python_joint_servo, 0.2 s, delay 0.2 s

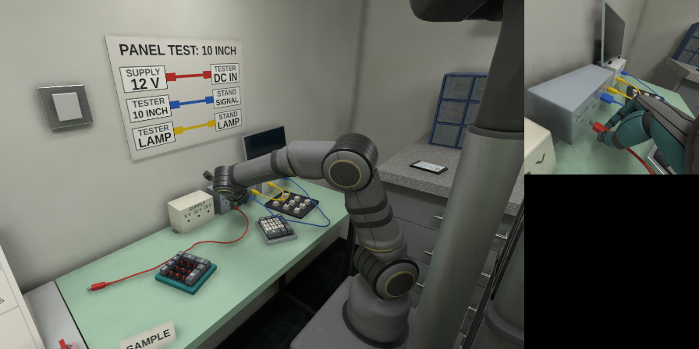R joints -53 16 -39 103 -41 59 139, 524 17 45, 49 -2 -87, -4 -100 0, 2, tips 15 28 105, 13 48 106, 5 37 54. Torso joints 337. Base. Camera -71 523 481, 63 -67 -39, -73 -68 -2
arm.servo_j([-0.925, 0.281, -0.677, 1.790, -0.713, 1.027, 2.420])
arm.gripper.move(0.002)
arm.move_thumb(0.015, 0.028, 0.105)
arm.move_index(0.013, 0.048, 0.106)
arm.move_middle(0.005, 0.037, 0.054)
torso.move(0.337)
base.move(0.000, 0.000, 0.000)

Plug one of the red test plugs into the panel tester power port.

arm.servo_j([-0.910, 0.251, -0.669, 1.807, -0.721, 0.985, 2.335])
arm.gripper.move(0.000)
arm.move_thumb(0.015, 0.036, 0.103)
arm.move_index(0.015, 0.040, 0.104)
